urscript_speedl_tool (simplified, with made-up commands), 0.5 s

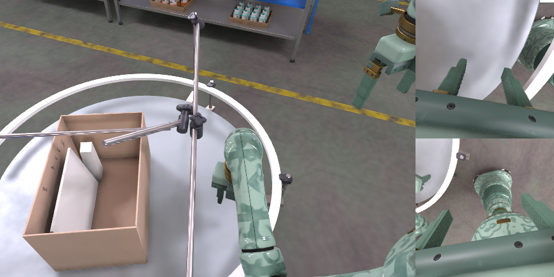R 353 371 468, 0 100 0, 91 0 42, 110. L 87 685 408, -1 100 -1, 95 0 -30, 56. Camera 789, 2 74 67, 100 -3 0

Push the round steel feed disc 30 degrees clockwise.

halt
